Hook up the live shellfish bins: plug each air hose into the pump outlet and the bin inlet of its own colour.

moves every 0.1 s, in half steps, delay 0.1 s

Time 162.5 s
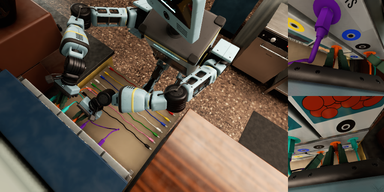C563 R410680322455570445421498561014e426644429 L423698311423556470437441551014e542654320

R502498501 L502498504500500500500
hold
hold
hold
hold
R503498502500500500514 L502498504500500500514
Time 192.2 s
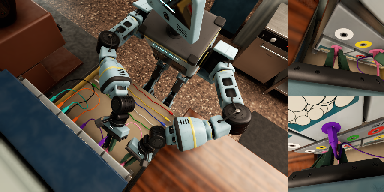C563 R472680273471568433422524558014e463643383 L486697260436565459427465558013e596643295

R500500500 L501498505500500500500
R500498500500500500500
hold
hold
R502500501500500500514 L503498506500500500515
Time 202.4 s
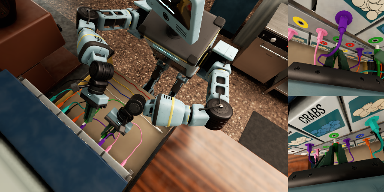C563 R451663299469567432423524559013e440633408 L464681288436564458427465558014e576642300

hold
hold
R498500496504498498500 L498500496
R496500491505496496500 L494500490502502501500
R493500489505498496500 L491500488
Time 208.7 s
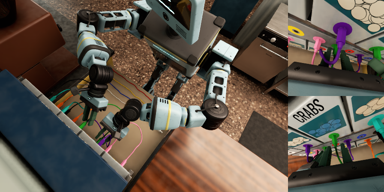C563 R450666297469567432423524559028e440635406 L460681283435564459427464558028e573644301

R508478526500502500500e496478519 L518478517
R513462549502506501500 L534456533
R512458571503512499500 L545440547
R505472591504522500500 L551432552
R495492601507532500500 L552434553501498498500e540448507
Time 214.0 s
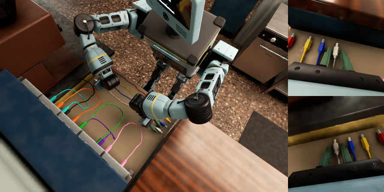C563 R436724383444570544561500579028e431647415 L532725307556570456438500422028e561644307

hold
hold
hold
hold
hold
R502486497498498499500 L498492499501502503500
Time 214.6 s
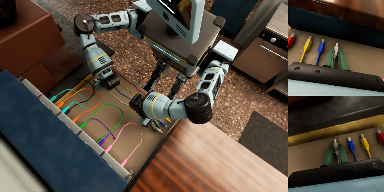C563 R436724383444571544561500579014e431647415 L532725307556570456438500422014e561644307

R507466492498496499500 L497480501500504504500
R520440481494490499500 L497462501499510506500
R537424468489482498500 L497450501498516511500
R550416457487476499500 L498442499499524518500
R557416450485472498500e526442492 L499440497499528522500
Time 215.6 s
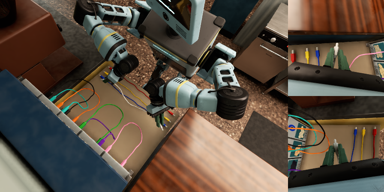C563 R460687362437578500524520595014e441624414 L531698306510579439415474453014e587623304

R561422443480468498500 L488444481498530524500e585506484
R559428437480468498500 L482450471499530522500e582522482
R557432429480468498500 L476456465497530521500e577532482
R553440420481468496500 L471466458496530523500e571532488
R549450411480468498500 L467472453498532524500e568530493
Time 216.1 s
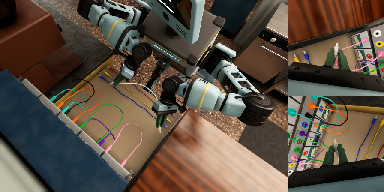C563 R476668344444576468495536593014e448616411 L526685298475575439413455479014e609629300

R543462402480468498500 L463478451498532524500e563532495
R535474395480468498500 L462486450498532524500e556536495
R529484390480468498500 L459492451498532524500
R526492388480468498500 L459492451498532524500
R522498386480468498500 L460496449498530524500
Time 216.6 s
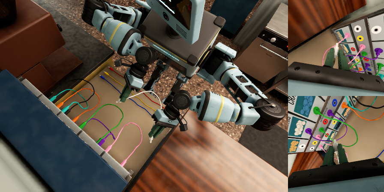C563 R486660316458569441470551581014e453619402 L515680285443565449423436506014e623638299

R519500386480468498500 L460498449498530524500
R519500386479468497500 L459498451498532524500
R521500387479468497500 L458498453498532524500e508520498
R519502386480468498500e520542461 L456502452499532522500
R517506387480468498500e525542461 L457504454499530522500
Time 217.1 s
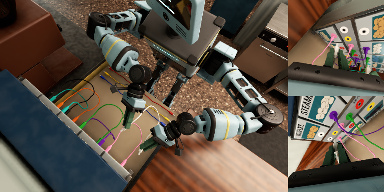C563 R492660286481558421450563559014e457630392 L504679271418548468443422527014e626645298

R509512397483474497500e528548459 L461506459499524518500
R502520413488480497500 L465510468497516512500
R495518441491488499500 L474506478498510508500
R491516467494494499500 L484506488
R494512487 L493502496499502502500
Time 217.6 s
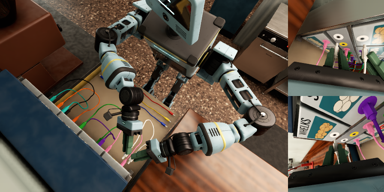C563 R493663266495550413442569543014e463640384 L496681263410539479456417535014e619646296

R498506496500498500500
hold
hold
hold
L500500500
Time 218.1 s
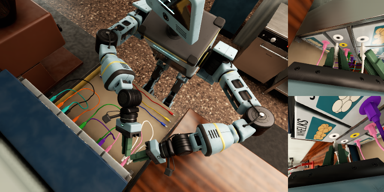C563 R493663265496550413442569542013e463641384 L496681263410538479457417536014e619646296

hold
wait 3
R496500495500502500500 L498500496
R493500492 L498498492
L497498489
R499500497498500499500 L497498489
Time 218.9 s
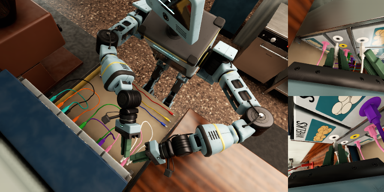C563 R492663264495550413442569543013e464641383 L496680262410538479457417535014e618647296

R498500496 L493498492
R492500493 L491500488
R492500491 L491500488
R493500489 L491500488
R487502486500502500500 L490502485500498500500
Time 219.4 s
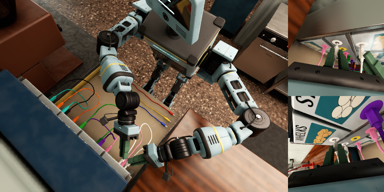C563 R491663262496549413442570542013e465642382 L494680259410538479457417535014e616650295

R480504482 L485502482
R472508477499504502500 L482504476
R465512473499506502500 L479506472499498502500
R460512473 L479506472
R459512472499506502500 L477508468
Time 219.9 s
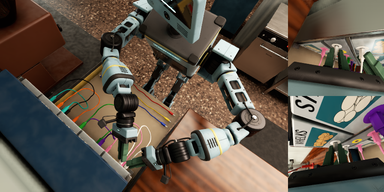C563 R489663260496549413442570543013e468645380 L492680256410538479457417535014e612653294

R458514473 L479508469499496502500
R455514470498508503500 L479508469
L478508466
R460514473 L480508470
R473510482497506501500 L488504481
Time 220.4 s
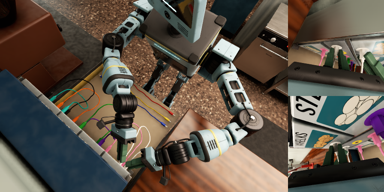C563 R489663260496550413442569543013e469645380 L492680256410539480457417535014e612654294

R490506494497504501500 L495502493499496502500
R496502500500502500500 L498500499
R501500503 L501498503
R501500503 L501498503500500500500
Le499494502
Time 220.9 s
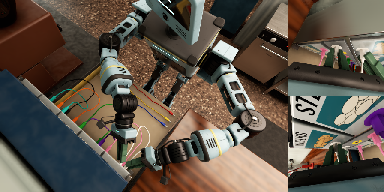C563 R489663260495549413442569543013e467643381 L492680256410538479457417535014e614651294

hold
hold
R500500504500500500515 L500498504500500500514
hold
hold
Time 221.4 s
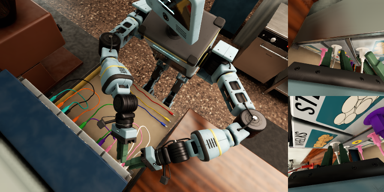C563 R489663260495549413442569543028e467643381 L492680257410538479457417535028e614650295

hold
R502500501 L503500499
R507492511 L509496505
R512480528500502500500 L518490513
R516466553503506499500 L535478523
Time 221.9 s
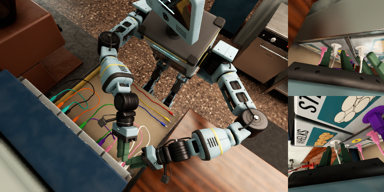C563 R490661263495549413442569543028e465641383 L494679258410538479457417535028e616649295

R515462578507510500500 L550470533
R500474599512518503500 L558464540
R483492610517526503500 L559464541e569482524
R469504614518530501500 L561462542e570488527
R466510614521532500500 L560462544
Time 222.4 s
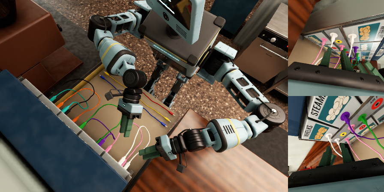C563 R488657289479558421451564560028e454628395 L509670268410538479457417535028e633644301

R465512616522534501500e480458546 L560464544500494496500e563508527
R468512615521534503500e484460544 L560466544502486489500e555510525
R468510611520532502500e485468542 L555472545503478483500e537508517
R469510602520528502500e487472539 L547480546503472479500e519502511
R471512594518526501500 L539490545504470477500e499494502
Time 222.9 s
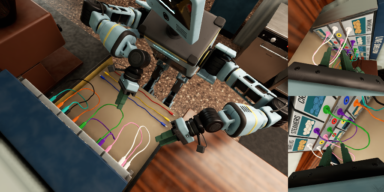C563 R479660319457569441471551581028e449619407 L524662280419548467443422526028e645646306

R474508589518526501500 L532494544502470476500e482484494
R473508586518526501500 L522504545502468476500e464476486
R473510586518526501500 L515510546502468476500e453468482
R474510584515526502500 L512516544502468476500e439470478
R474512584515526502500 L508522542502468476500e430468478
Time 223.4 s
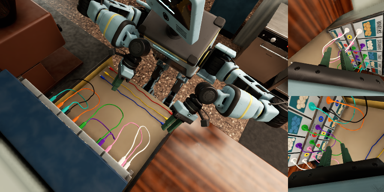C563 R472662342445575462491539591028e446614416 L531663293444564448423436505028e636640303

R473518583516524500500 L508534539504468477500
R470526580516524500500 L509540537504470477500
R467538573515524502500 L508548535502470476500
R466548566515524502500 L509556533502468476500
R464556558515526502500 L511562529502468476500e411476497
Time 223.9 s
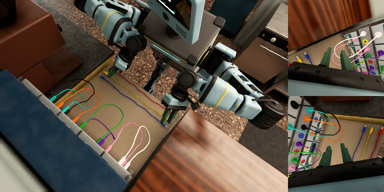C563 R464670363438577486512527595028e441616422 L533675303475575439414454479028e614633299

R465560553515526502500 L513564526502468476500e416476502
R467562550515524502500 L514562524504470477500
R465564549515524502500e484526500 L516562525504470477500e421494505
R465564549515524502500e483528502 L517564526504470477500e421490512
R465564549515524502500e480532502 L516562525504468477500e421488517
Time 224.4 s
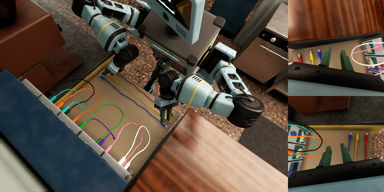C563 R454687376437577511534515593028e436623423 L537693310511579439416475453028e592629301

R465564549515524502500e480536502 L513560521504468477500e423496518
R466566547513524501500e480538502 L511560518502470476500e428512514
R469570542513524501500e489528496 L508562514504470477500e428516516
R473574540513524501500e496520486 L507562511503470479500e432522518
R480578530512520503500e497530477 L505560507502474480500
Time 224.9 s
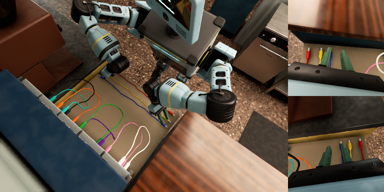C563 R445705389441573535554504584028e433632422 L539710314544574449430493429028e572631305

R488576521509516501500e496542475 L501558505502480485500
R495558509506510501500 L501544503502486492500
R498536503504506500500 L502526501503492495500
R502516501 L500510500501498498500
L500504500
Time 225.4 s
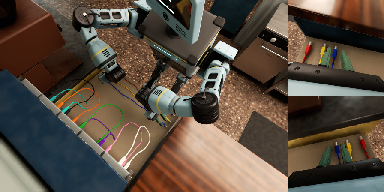C563 R443719391444570544562499579028e432639417 L540720315556571457438500421028e565639306

hold
L500500500
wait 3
R500498500
hold
hold
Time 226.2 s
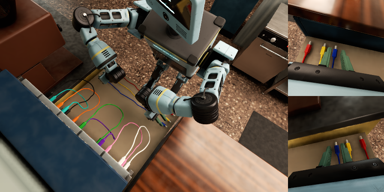C563 R443718391444571544561500579028e432639417 L540720315555571456438500422028e565639306

hold
R500506500 L500504500
R500512500 L500510500
R500518500 L500516500
R500522500 L500520500
R500520500 L500520500
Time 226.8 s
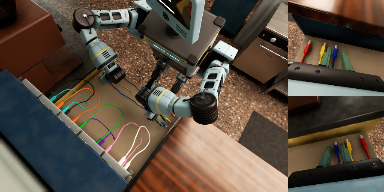C563 R443721391444571544561499579028e432641416 L540722315555571456438500421028e565641305

R500516500 L500516500
R501510498497500501500 L502510501
R500506500 L502506501
R500504500500500500500
R500502500 L500502500
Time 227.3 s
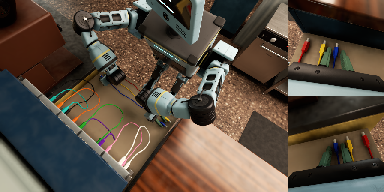C563 R443724391444571543561500579028e432643415 L540725315555571456438500421028e564643305

hold
R500500500500500500472 L500500500500500500472
hold
hold
hold
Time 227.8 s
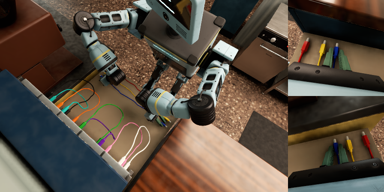C563 R443725391444571543561500579014e432643415 L540726315555571456438500421014e564643305

hold
hold
R501488498500498500500 L497486501500502500500
R502472497500494500500 L494466503500506500500
R500448493502486501500 L480442507499512502500
R497428489504478500500 L463424511499520506500
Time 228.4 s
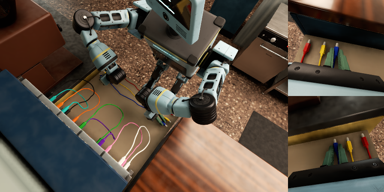C563 R444719390442570541557500582014e432639417 L538719316553571454434499425014e565639306

R494422487504470500500 L455418513499526506500
R490422485503464502500e509444528 L454420512499530506500e502442524
R488424484503464502500e509446533 L452424511499532509500
R488424484504464500500e507450541 L452426511499532509500
R488426484504462500500 L452428511498532508500
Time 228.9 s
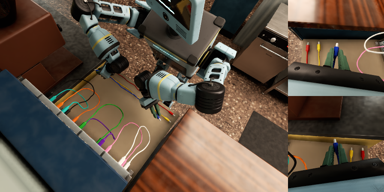C563 R441698386431569524529496596014e434626425 L525697319532574441416493446014e566624312

R487426483504462500500 L449428512498532508500
R485426482503464502500 L448428514499534509500
R486426480503464502500 L445430512499534509500
R487428474504462500500 L441434510499532509500
R485430470504462500500e493498544 L437438510498532508500
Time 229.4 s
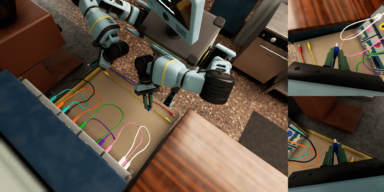C563 R438678381426567501495492600014e434618439 L511678323507575434405485474014e568616317

R482436464503464502500e491504536 L431442511498532508500
R479444456503464502500e489510526 L424448512498534511500
R475458444505462503500e486520513 L419454509498534511500
R471478437506462501500e484526504 L415460507499532509500
R466502434504462500500e479540500 L411466506498532508500
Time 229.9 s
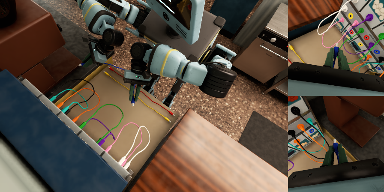C563 R432665368428567480462487591014e431621445 L490664326480573435403477504014e566613320

R463520437503464502500e477548500 L408472507498534508500e472524500
R460536445503464502500e478544506 L405478505499534509500e471532495
R462546450503462502500e481538512 L403486500499534509500
R462554453502462501500 L402496494498534511500
R464558454503466499500 L400508489498534511500
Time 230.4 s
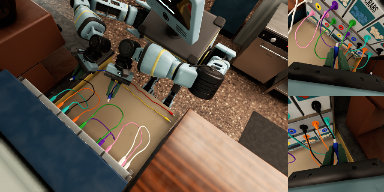C563 R422674353438567459433483572014e426633446 L465659327455570444411470534014e558619321

R465560452503474499500 L405528477499534509500
R467560449502482501500 L412548465498534508500
R471560446502490501500 L420562458498528508500
R474560446500496500500 L429568459499520506500
R472556452 L440566461501512503500
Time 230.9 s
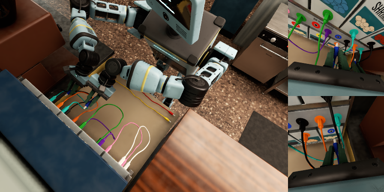C563 R414690339445568452423481561014e424641439 L442670318437565457425465556014e550633319

R471548462 L450558462
R480532475 L465542473
R488520484e503504488 L479526484
R494510494 L492512493
hold
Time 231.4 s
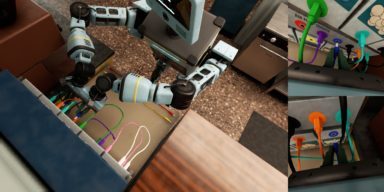C563 R409698332445568452423481561014e424645433 L433680312436565458426464557014e545642321

hold
hold
hold
hold
hold
